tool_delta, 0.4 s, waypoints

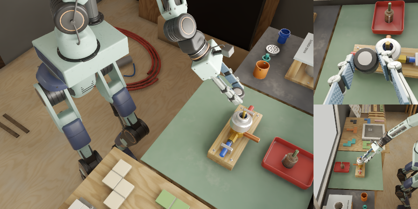R 245 675 596, 66 73 -16, -25 1 -97, 46. Base. Camera 851, 0 78 63, 100 0 0

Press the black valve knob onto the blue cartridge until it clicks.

R541546499488501513490
